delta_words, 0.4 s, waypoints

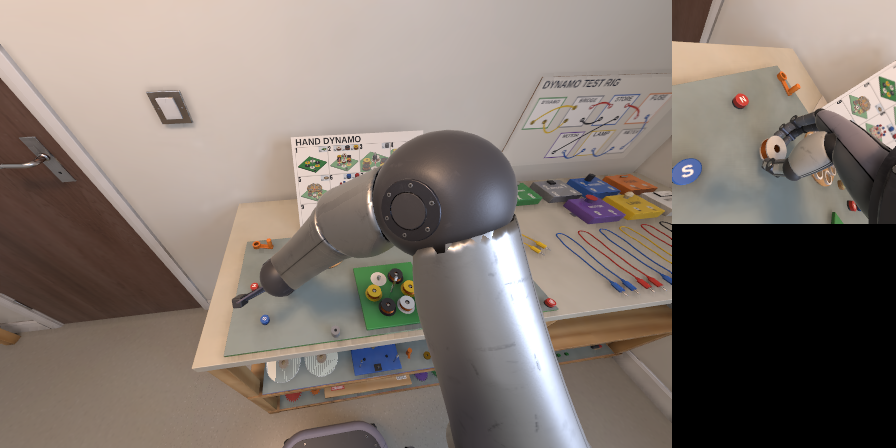R -131 501 306, 0 100 0, -27 0 96, 28, tips 13 18 105, 20 59 106, 5 59 105, -8 34 51. Base. Camera 544, 0 69 72, 100 0 0

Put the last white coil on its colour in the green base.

R right 99 up 26 away 12 tipaway 0 close 15t501509499i499494499m500497499r500500498 B500500500
